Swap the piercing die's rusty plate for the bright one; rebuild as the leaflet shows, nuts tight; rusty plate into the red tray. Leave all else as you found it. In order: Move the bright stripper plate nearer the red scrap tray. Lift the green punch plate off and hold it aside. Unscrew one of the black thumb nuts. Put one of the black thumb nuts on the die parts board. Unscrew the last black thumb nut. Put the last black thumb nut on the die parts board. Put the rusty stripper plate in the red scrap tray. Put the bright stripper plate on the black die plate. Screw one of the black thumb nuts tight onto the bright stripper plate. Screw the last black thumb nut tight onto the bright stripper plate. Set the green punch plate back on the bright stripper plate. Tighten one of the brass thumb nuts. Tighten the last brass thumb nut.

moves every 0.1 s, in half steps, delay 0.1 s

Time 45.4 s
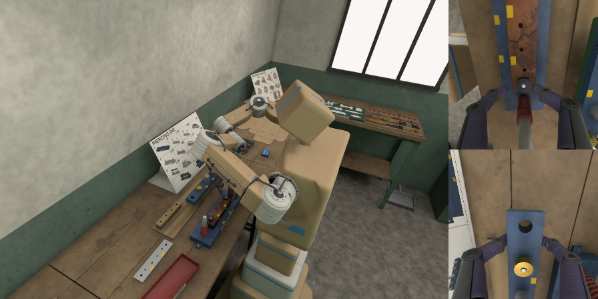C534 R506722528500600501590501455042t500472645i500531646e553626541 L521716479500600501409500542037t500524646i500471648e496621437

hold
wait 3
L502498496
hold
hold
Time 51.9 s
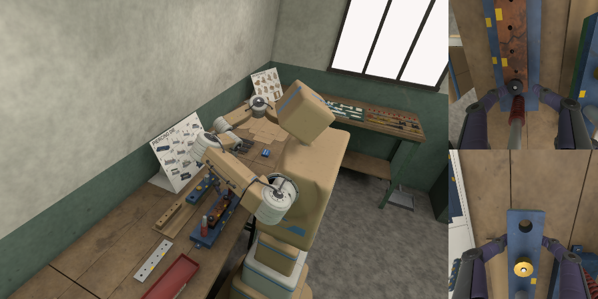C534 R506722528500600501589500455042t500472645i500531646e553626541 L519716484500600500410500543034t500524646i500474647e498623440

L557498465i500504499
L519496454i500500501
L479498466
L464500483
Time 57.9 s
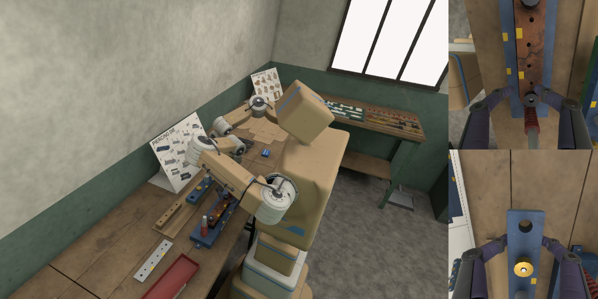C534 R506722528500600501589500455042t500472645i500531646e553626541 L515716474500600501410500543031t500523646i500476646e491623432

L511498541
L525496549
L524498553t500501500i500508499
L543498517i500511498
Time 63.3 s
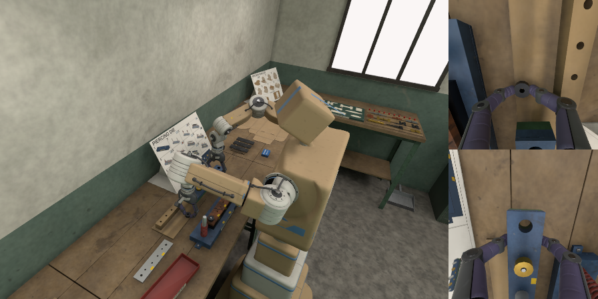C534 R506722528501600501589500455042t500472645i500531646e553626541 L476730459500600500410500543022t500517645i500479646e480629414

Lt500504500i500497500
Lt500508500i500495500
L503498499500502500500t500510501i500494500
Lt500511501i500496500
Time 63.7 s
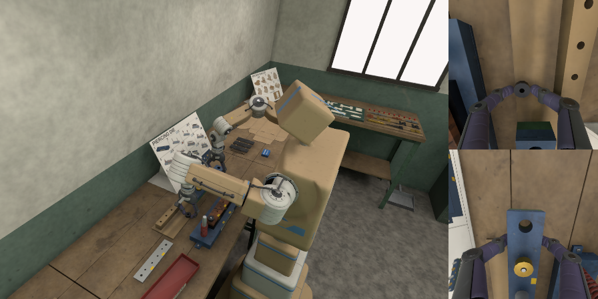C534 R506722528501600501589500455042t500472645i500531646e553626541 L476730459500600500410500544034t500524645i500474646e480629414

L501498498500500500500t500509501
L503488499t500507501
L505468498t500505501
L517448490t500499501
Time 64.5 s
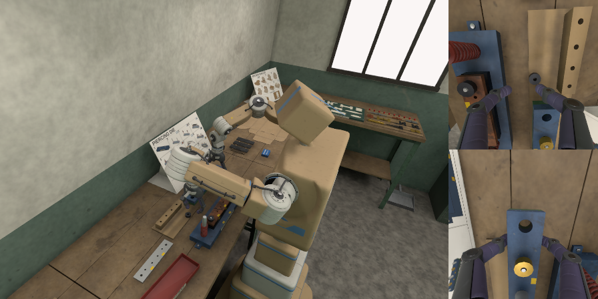C534 R506722528501600501589500455042t500472645i500531646e553626541 L486714454499600501410499544039t500528646i500473646e480617406

L582464454
L573488459
L557510467e499502502
L539526479
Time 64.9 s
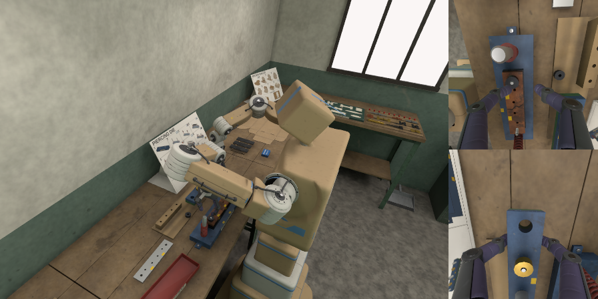C534 R506722528501600501589500455042t500472645i500531646e553626541 L501711445499600501410499543038t500527646i500473646e480614403

L519534491
L506528496
hold
L503500499
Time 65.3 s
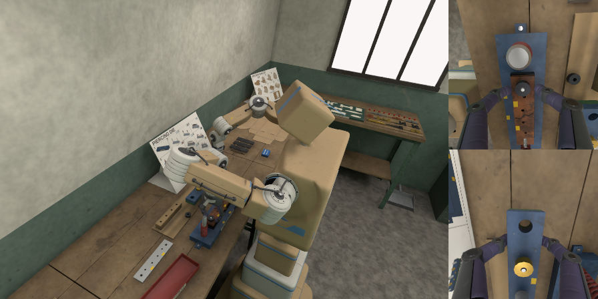C534 R506722528501600501589500455042t500472645i500531646e553626541 L503717444500600500410500544038t500527646i500473646e480618405

hold
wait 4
L504498502
hold
hold
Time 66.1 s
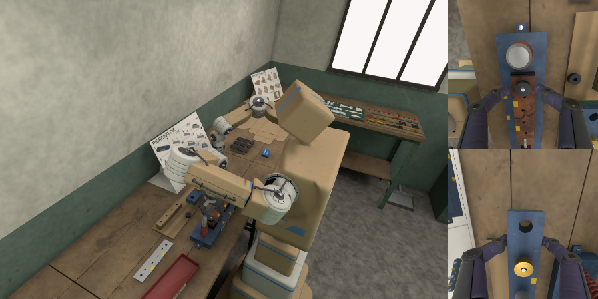C534 R506722528501600501589500455042t500472645i500531646e553626541 L503717444500600500410500544038t500527646i500473646e480618405

hold
Lt500496499i500504499
Lt500486496i500519495
Lt500495499i500506499
Lt500486495i500520493
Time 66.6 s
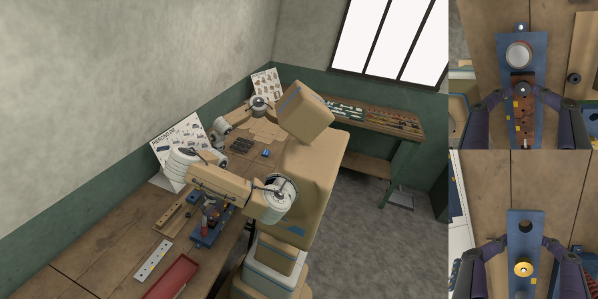C534 R506722528501600501589500455042t500472645i500531646e553626541 L503717444500600500410500544025t500521645i500479645e480618405

L486496492t500505502i500496502
L460496481t500506502i500495503
L460496486t500508502i500495502
L495498511t500503500
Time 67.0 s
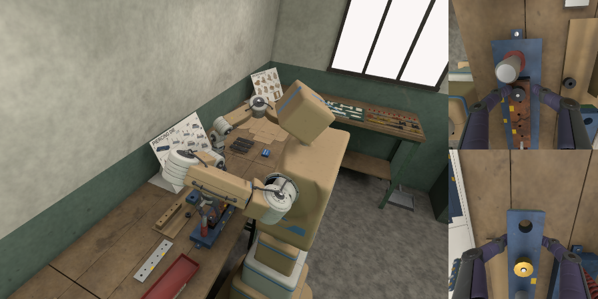C534 R506722528501600501589500455042t500472645i500531646e553626541 L497716442500600500410500544037t500525646i500472648e479619400

L523496538t500499500i500502500
L525496556i500505499
L533496542i500510498
L559498498i500512498
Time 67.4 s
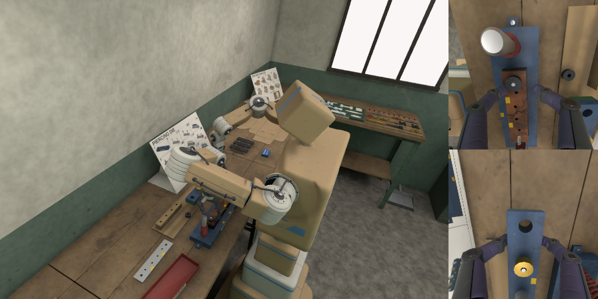C534 R506722528501600501589500455042t500472645i500531646e553626541 L502716450500600500410500544036t500525646i500473647e481619410

L554498464i500505499e503494503
L512498455i500501500
L482496454i500499500
L481498440
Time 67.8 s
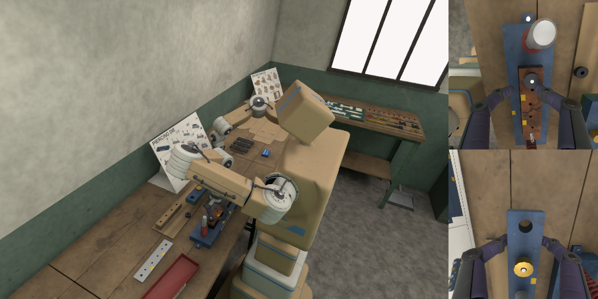C534 R506722528501600500589500455042t500472645i500531646e553626541 L506716442499600501410499544038t500532648i500477647e480618406

L473500456t500492498
L448498500t500491498
L450498532t500496499
L492498540t500501500
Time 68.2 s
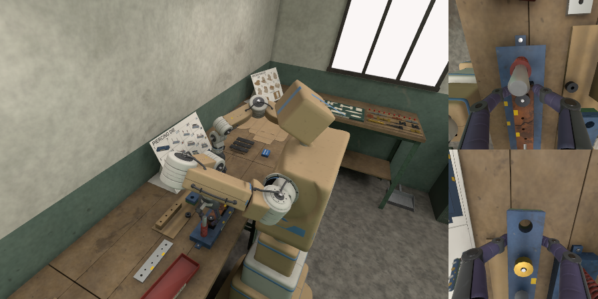C534 R506722528501600501589500455042t500472645i500531646e553626541 L497716441500600500410500544030t500523646i500476647e478619400

L523498544
L526496558
L532496543i500509498
L557496498i500511498e512492529
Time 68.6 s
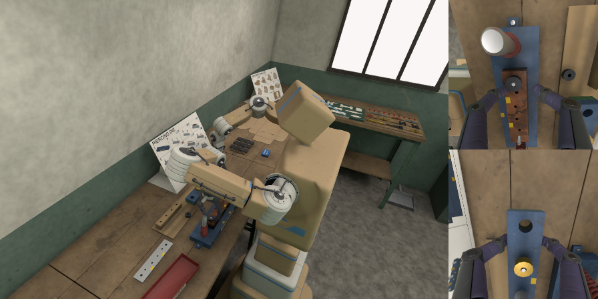C534 R506722528501600501589500455042t500472645i500531646e553626541 L502716450500600500410500544035t500525646i500473647e481619410

L554496464i500504499e503494503
L512496455e491500470
L484498455i500499500
L480500442
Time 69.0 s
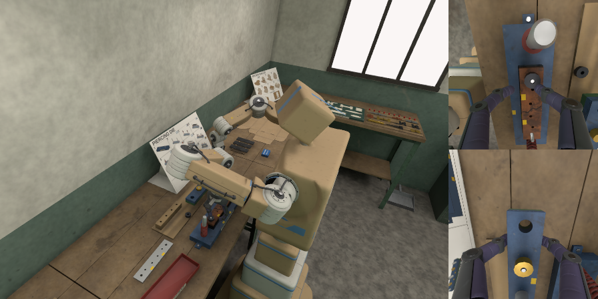C534 R506722528501600500589500455042t500472645i500531646e553626541 L506716443499600501410499544038t500532647i500477646e480618406

L472500458t500491499
L446498500t500490498
L450498532t500496499
L494498541t500501500
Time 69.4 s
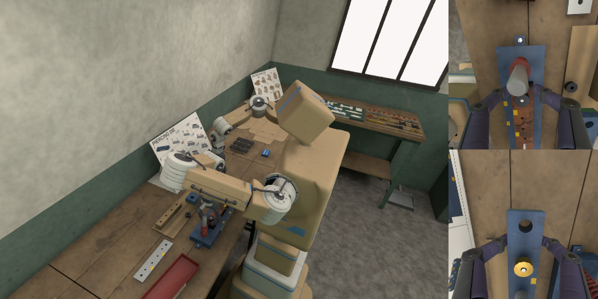C534 R506722528501600501589500455042t500472645i500531646e553626541 L497716441501600500410500544030t500523645i500476646e478619399

L523496544
L526494558
L533496542i500509499
L558498500i500511498e511496531
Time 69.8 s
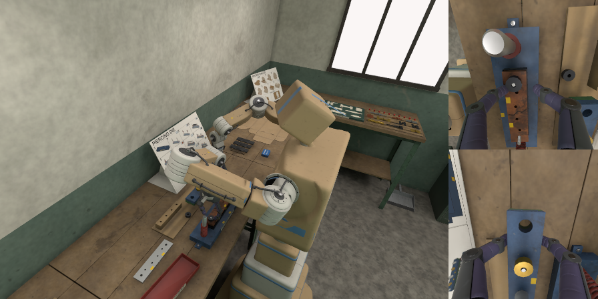C534 R506722528501600501589500455042t500472645i500531646e553626541 L502716450500600500410500544036t500525646i500473647e480620409

L555498466i500505499
L512498455i500501500
L482498454
L479498442t500498500
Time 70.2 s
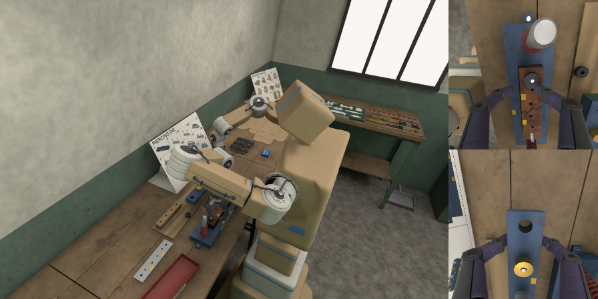C534 R506722528500600500589500455042t500472645i500531646e553626541 L506716443500600501410499544038t500532647i500477646e480619406

L473498456t500492499i500499500
L447498498t500490498
L452498532t500496499
L491498542t500500499
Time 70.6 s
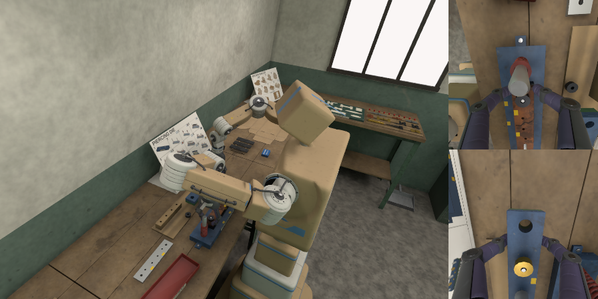C534 R506722528501600501589500455042t500472645i500531646e553626541 L498716441501600500410500544030t500523646i500476646e478620399

L522496546t500502500
L526496558i500502500
L533496542i500509499e512496544
L558498500i500512498e511494531
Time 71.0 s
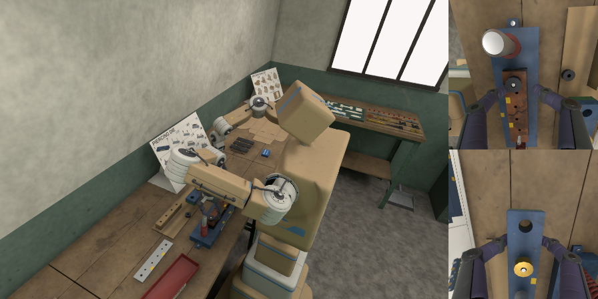C534 R506722528501600501589500455042t500472645i500531646e553626541 L502716450500600500410500544036t500525646i500472647e481619409

L555498466i500505499
L514496456i500501500
L482496454
L479500442i500499500
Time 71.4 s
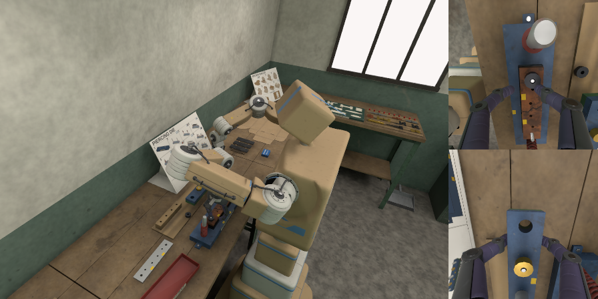C534 R506722528501600500590500455042t500472645i500531646e553626541 L506716442500600501410499544039t500532647i500477647e480619406

L473500456t500492499i500499500
L446498500t500490499
L450496532t500496500
L494498541t500499500
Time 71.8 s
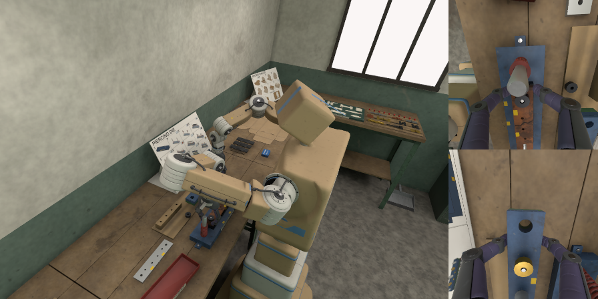C534 R506722528501600501589500455042t500472645i500531646e553626541 L497716441501600500410500544030t500523646i500476646e478620399

L528498531t500502500
L539496516
L528496501i500506499
Li500505499
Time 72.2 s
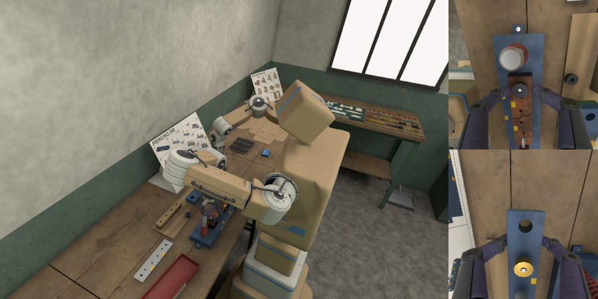C534 R506722528501600501589500455042t500472645i500531646e553626541 L503716444500600500410500544034t500525646i500475647e479620405

Li500502500
hold
Li500499500
L488498493
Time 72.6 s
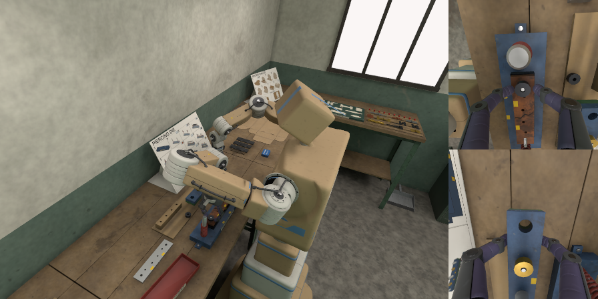C534 R506722528501600501589500455042t500472645i500531646e553626541 L503716444500600500410500544032t500525646i500477647e479620404

L462498482
L465498490
L498496514i500503500e505494515
L523496538
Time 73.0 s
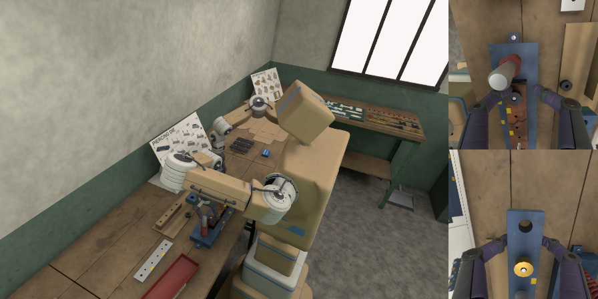C534 R506722528501600501589500455042t500472645i500531646e553626541 L499716443500600499410501544039t500525646i500470648e478620401

L524496557i500505499
L533498542i500511498
L559498498i500513497
L556498464i500505499
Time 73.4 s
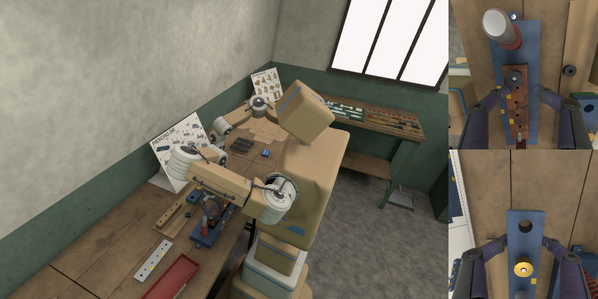C534 R506722528501600501590500455042t500472645i500531646e553626541 L506716449500600500410500544031t500525646i500477646e481620410

L514496456i500499500
L484496455
L479498442
L473500456t500491499
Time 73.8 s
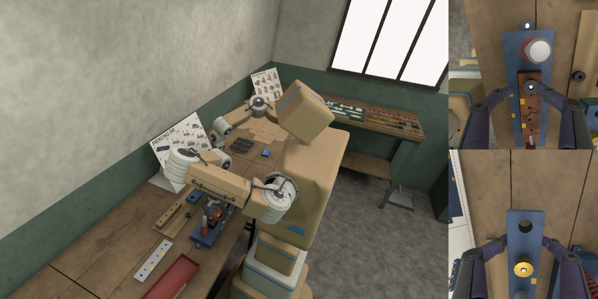C534 R506722528501600501590500455042t500472645i500531646e553626541 L505716440500600501410499544039t500532647i500477646e479620402

L447498498t500489498e495500470
L450498532t500496499e501498503
L493496543t500500499
L522496548t500502500
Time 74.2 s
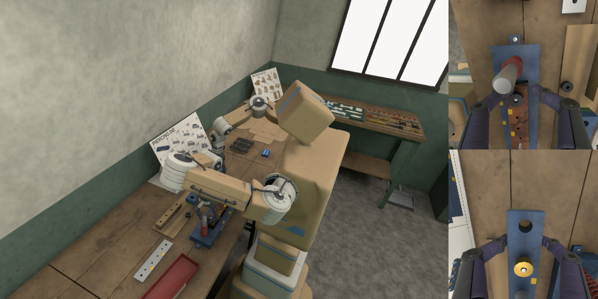C534 R506722528501600501589500455042t500472645i500531646e553626541 L499716443501600499410501544036t500523645i500471647e478619401

L526496558i500501500
L533496542i500509499
L558498500i500511499
L555498466i500505499
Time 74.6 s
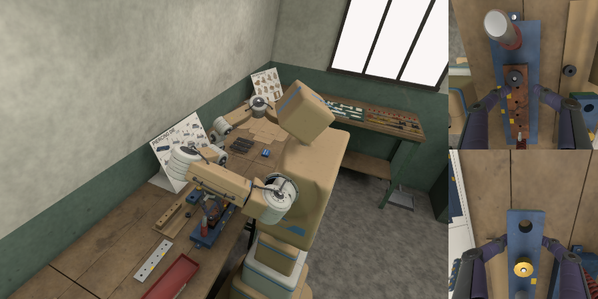C534 R506722528501600501590500455042t500472645i500531646e553626541 L508716448500600500410500544031t500524646i500477647e481620410

L512496455i500501500
L483498452i500499500
L479500440t500498500
L473500456t500492499
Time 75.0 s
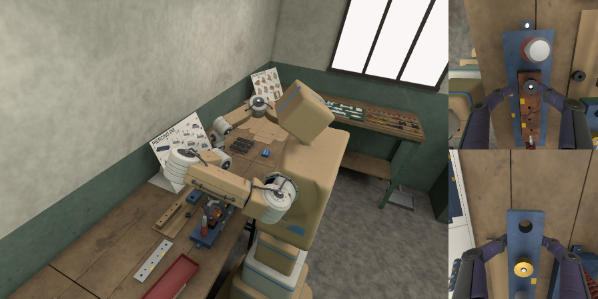C534 R506722528501600500590500455042t500472645i500531646e553626541 L505716440500600501410499544039t500532647i500477647e478620402

L447498498t500490499e495498470
L450496532t500496499
L491496544t500499500
L522498546t500501500
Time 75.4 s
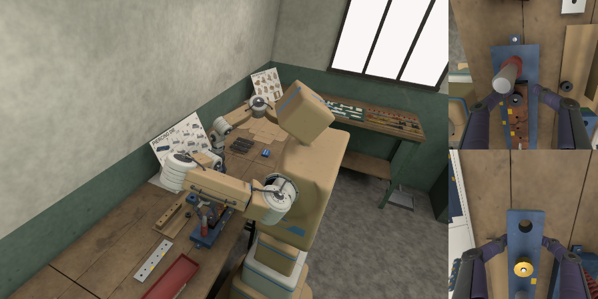C534 R506722528501600501589500455042t500472645i500531646e553626541 L498716443501600499410501544036t500523646i500471647e478620401

L526496558
L535496542t500501500i500509498
L558498500t500501500i500512498
L555498466i500505499
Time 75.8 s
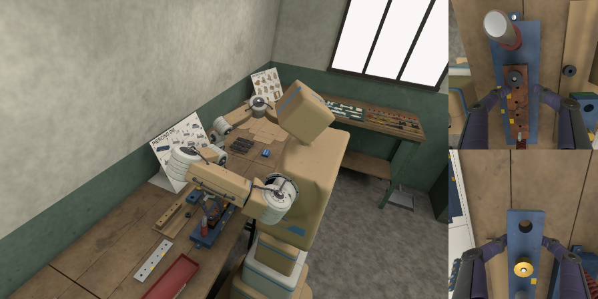C534 R506722528501600501590500455042t500472645i500531646e553626541 L506716449500600500410500544032t500524646i500476646e481620410

L512496455i500501500
L483496452i500499500
L481500440
L473500456t500492498e490498451
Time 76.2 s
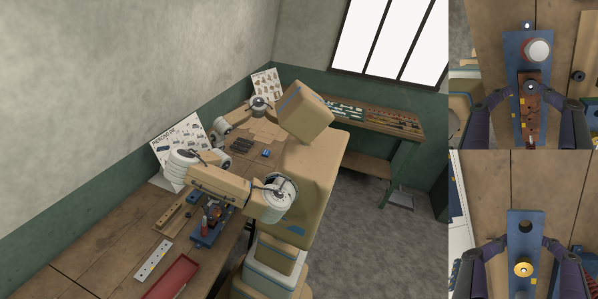C534 R506722528501600501590500455042t500472645i500531646e553626541 L505716438500600500410500544037t500530647i500477646e478620402

L446498500t500490498e495498470
L452496532t500496499
L491498544t500500501
L522498546
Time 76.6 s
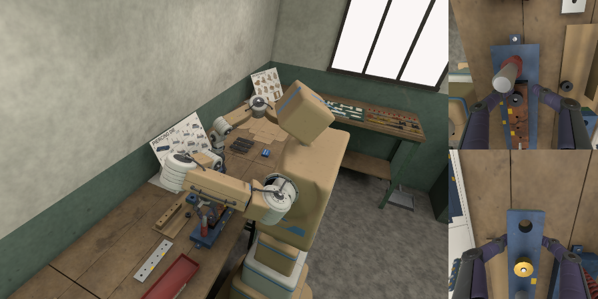C534 R506722528501600501589500455042t500472645i500531646e553626541 L498716442500600499410501544033t500523646i500474647e478620401

L524496557i500502500
L533496542i500509499
L559496498i500511499
L556498464i500505499
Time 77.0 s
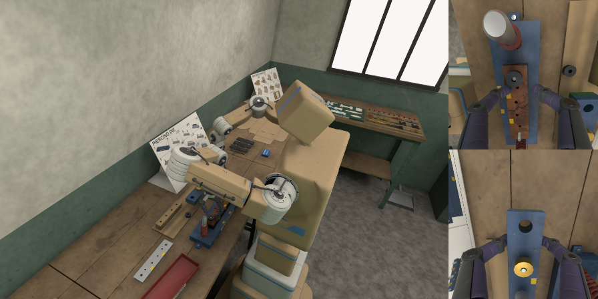C534 R506722528501600501590500455042t500472645i500531646e553626540 L508716448500600500410500544031t500524646i500477647e481620410

L512498455i500501500
L482498454i500499500
L479498440t500498499
L474500457t500492498e488500450
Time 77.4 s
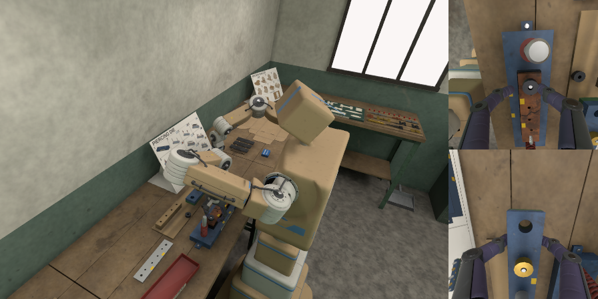C534 R506722528501600501590500455042t500472645i500531646e553626541 L505716440500600500410499544038t500531648i500477647e478621402

L448498500t500491497e496496472
L450496533t500497499e501500503
L493496543t500501500e504502532
L523498544
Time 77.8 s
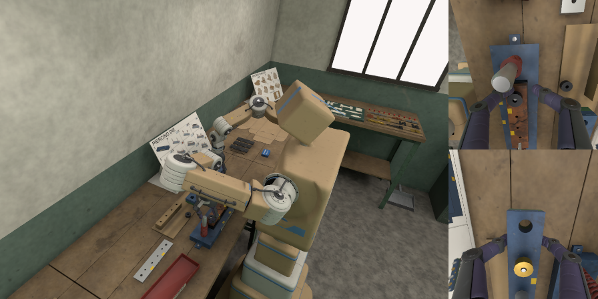C534 R506722528501600501589500455042t500472645i500531646e553626541 L498716442500600499410501544033t500523645i500474647e478620401

L526496558
L532498539i500510498
L557498498i500511498
L553498466i500504499
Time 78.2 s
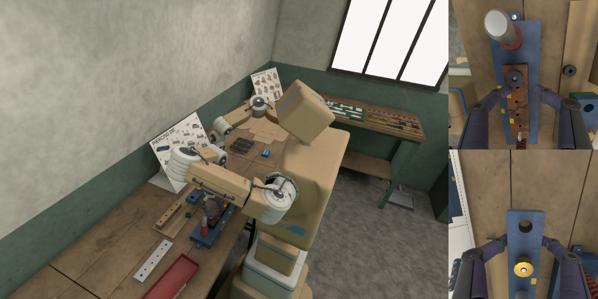C534 R506722528501600501590500455042t500472645i500531646e553626540 L508716448500600500410500544031t500525646i500477646e480621410

L514496456i500500501
L480496470i500498500
L469500485
L478500500t500494499
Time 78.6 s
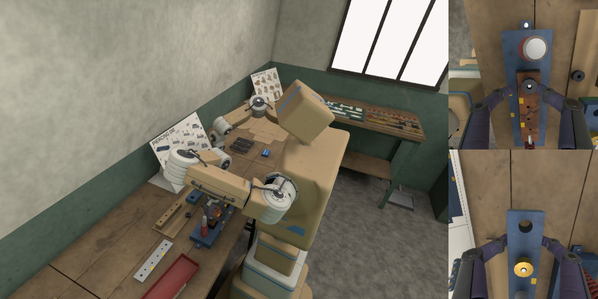C534 R506722528501600501589500455042t500472645i500531646e553626541 L504716443500600500410500544034t500526646i500476646e479621405

hold
L499498502t500499500
hold
hold
Lt500496500i500504500
